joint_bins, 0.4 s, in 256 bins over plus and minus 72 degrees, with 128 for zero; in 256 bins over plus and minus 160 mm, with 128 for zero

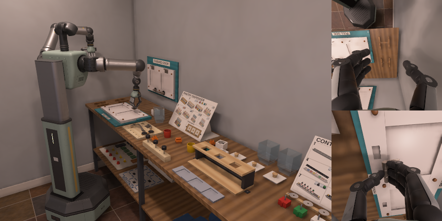R joints 86 58 -107 99 -71 0 -18, 480 -351 906, -6 5 -100, -84 53 8, 5, tips 0 -14 143, 23 9 146, 0 9 146, -23 9 146. L joints 140 18 -133 82 -76 49 12, 578 190 1272, -1 0 -100, 63 77 -1, 76, tips 0 48 145, 23 -46 147, 0 -46 146, -23 -46 147. Torso joints 822. Base. Camera -1442 -1523 1619, 86 39 -32, 41 -91 0

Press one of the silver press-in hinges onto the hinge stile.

128 102 130 106 127 134 133 0 128 128 128 128 128 128 128 128 128 128 128 128 128 128 128 128 128 128 128 155 128 128 128 128 128 128 128 128 128 128 128 128 129 128 128 128
